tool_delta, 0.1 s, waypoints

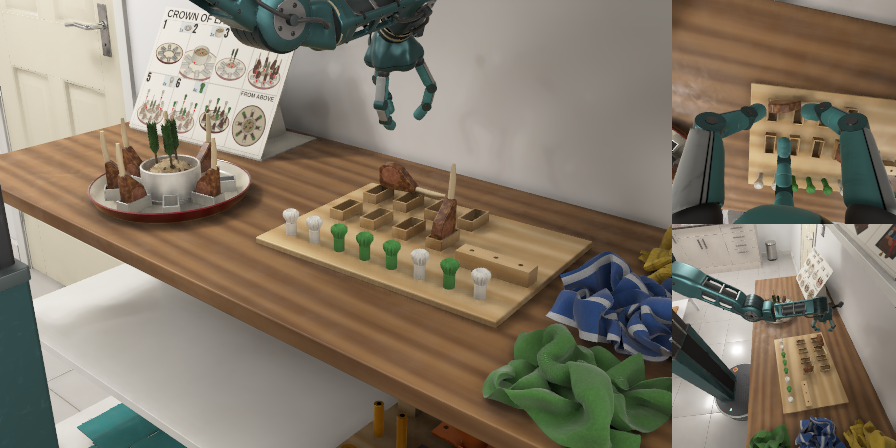R 107 385 1364, 12 98 18, 47 10 -88, 48, tips 0 -33 153, 28 16 153, -28 16 153. Base. Camera 1415, 0 40 92, 100 1 0

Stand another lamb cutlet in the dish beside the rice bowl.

R493504537500501499499t500500501i500500500m500500500 B500500500
